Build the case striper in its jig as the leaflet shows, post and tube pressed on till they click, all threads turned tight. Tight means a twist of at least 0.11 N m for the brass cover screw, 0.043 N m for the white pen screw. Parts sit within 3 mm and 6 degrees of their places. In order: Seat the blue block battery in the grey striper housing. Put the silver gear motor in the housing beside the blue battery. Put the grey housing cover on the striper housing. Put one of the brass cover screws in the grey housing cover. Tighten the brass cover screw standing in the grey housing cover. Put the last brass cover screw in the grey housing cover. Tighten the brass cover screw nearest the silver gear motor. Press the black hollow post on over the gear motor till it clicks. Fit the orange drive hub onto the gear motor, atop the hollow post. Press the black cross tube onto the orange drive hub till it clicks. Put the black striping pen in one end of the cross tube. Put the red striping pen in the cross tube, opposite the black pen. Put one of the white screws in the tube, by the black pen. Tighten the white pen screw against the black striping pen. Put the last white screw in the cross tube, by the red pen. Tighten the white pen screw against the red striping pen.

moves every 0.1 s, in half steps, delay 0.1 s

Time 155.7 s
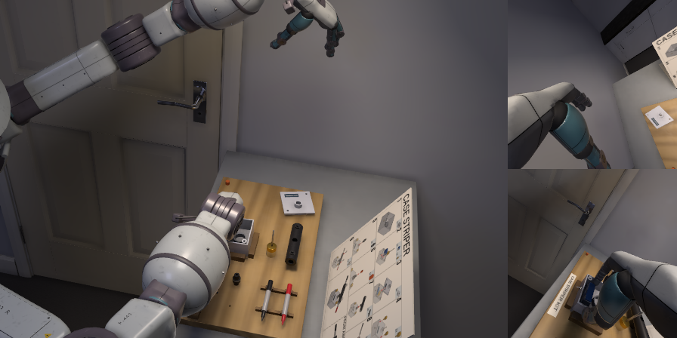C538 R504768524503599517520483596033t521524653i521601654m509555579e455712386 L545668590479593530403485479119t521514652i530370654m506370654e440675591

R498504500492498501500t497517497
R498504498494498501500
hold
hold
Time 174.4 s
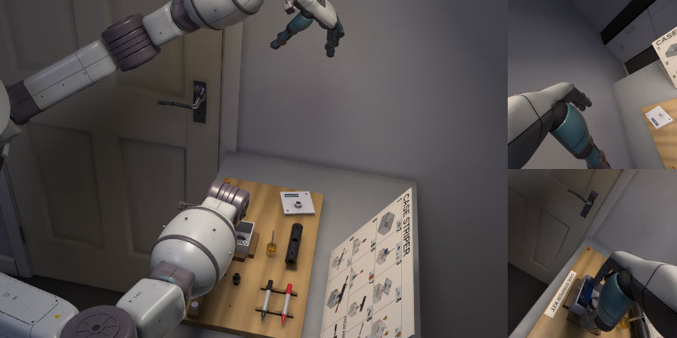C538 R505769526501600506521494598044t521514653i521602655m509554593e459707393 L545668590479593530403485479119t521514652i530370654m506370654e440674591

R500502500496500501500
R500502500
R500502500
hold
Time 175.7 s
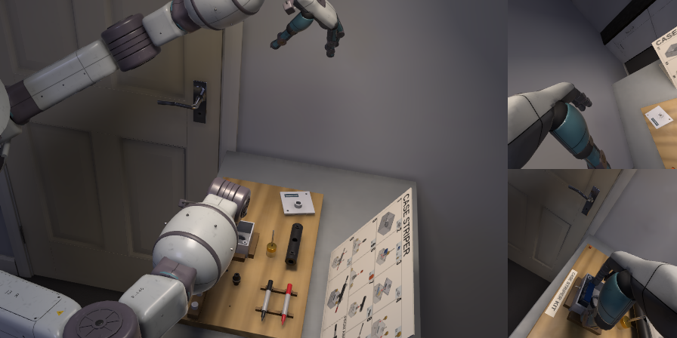C538 R505770526500600503521497598038t521519653i521600655m509554593e460706395 L545668590479593530403485479119t521514652i530370654m506370654e440674591

Rt503539490i506461490
Rt503539490i505464491m500500496
Rt503541489i506462490m500500496
Rt503541489i506462490m500500496
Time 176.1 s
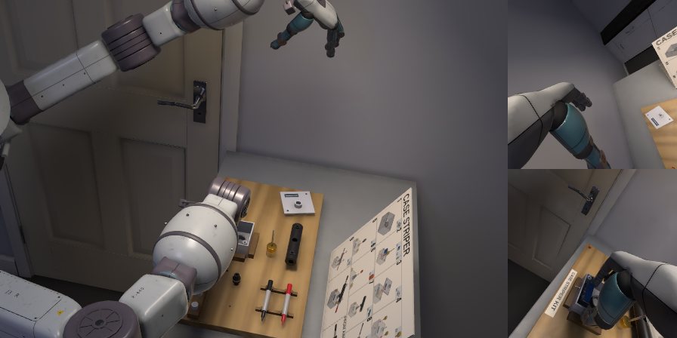C538 R506770526500600503521497598034t522521653i521596654m509554588e460706395 L545668590479593530403485479119t521514652i530370654m506370654e440674591

Rm500500496
R500502502m500500496
R500500500500500500500m500500496
Rm500500497
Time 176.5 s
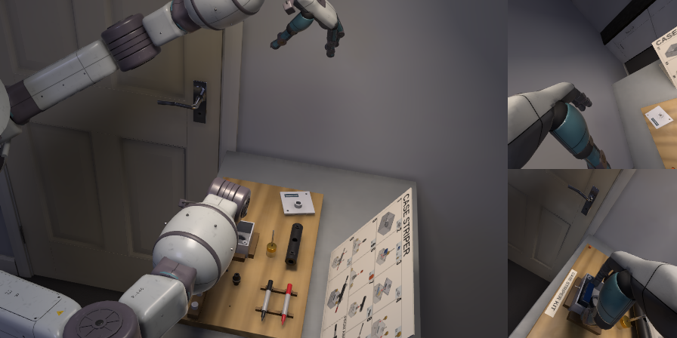C538 R506770526500600503521497598034t522521653i522596654m509554582e460706395 L545668590479593530403485479119t521514652i530370654m506370654e440674591

Rm500501497
hold
Rm500501499
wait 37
Rt504541488
hold
hold
hold
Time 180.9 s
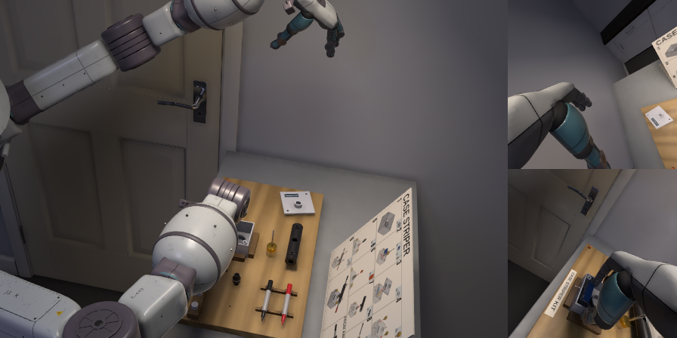C538 R506770526500600504522496598034t522521653i522596654m509555579e459706395 L545668590479593530403485479119t521514652i530370654m506370654e440674591

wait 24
R500500502502498498500
R500500502504498499500
R500500500506498499500t503541488
R500498500509498497500
R498498500509498497500
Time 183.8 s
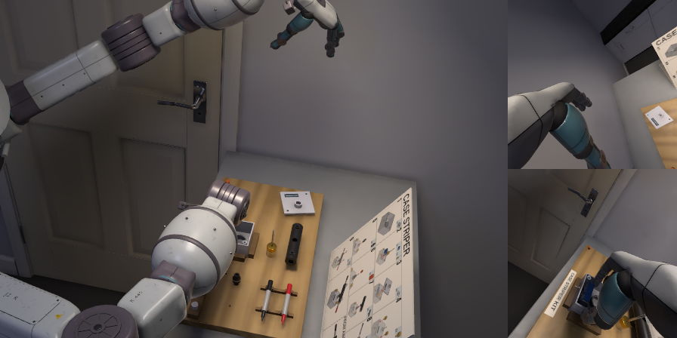C538 R506770526501600506521494598034t522521653i522596654m509555579e459708394 L545668590479593530403485479119t521514652i530370654m506370654e440674591

R498498500506500499500
R500498500506500499500
R500498500509500497500
R498500500509498497500
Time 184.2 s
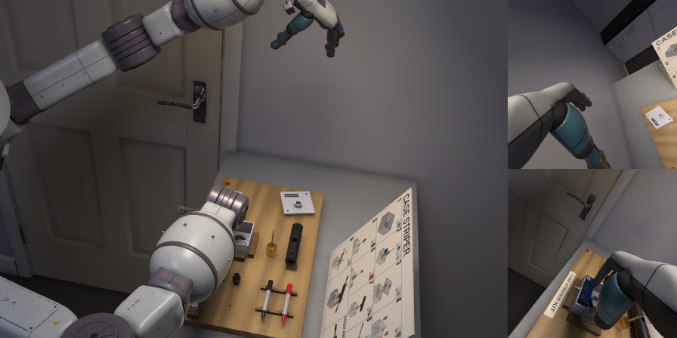C538 R506769526502599511521489597034t522521653i522596654m509555579e458709391 L545668590479593530403485479119t521514652i530370654m506370654e440674591

R498500500506498499500
R500500500506498499500
R500500500506500499500
hold
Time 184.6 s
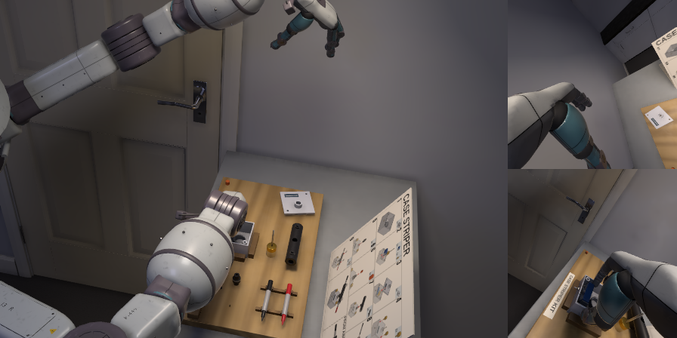C538 R506769526503599516520484597034t522522653i522596654m509555579e457712388 L545668590479593530403485479119t521514652i530370654m506370654e440674591

hold
hold
hold
hold
hold
hold
hold
hold
hold
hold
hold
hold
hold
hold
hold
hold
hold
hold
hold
Rt502540488
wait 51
R500500500504498499500
R500498498509498497500
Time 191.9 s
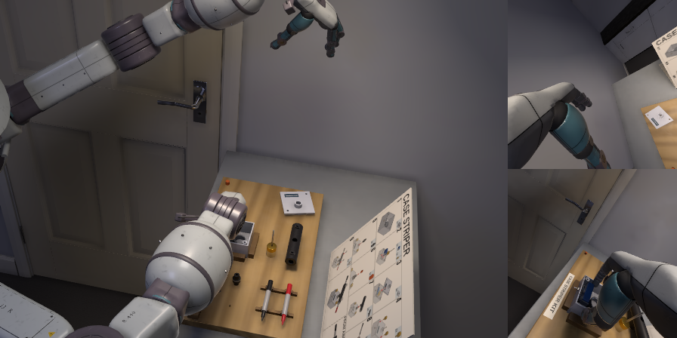C538 R505769526504598517521482596034t522522653i522596654m509555579e456712388 L545668590479593530403485479119t521514652i530370654m506370654e440674591

R500498498511498498500
R498498498511498498500
R498498500511498498500
R498498500511500498500
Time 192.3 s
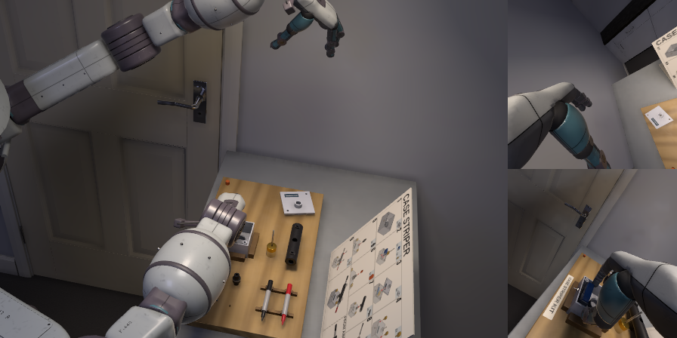C538 R505768525505597524520476595033t522522653i522596654m509555579e455715385 L545668590479593530403485479119t521514652i530370654m506370654e440674591

R498498500511500498500
R496500497511498498500
R496500497509498497500e492510488
R496500499508498499500
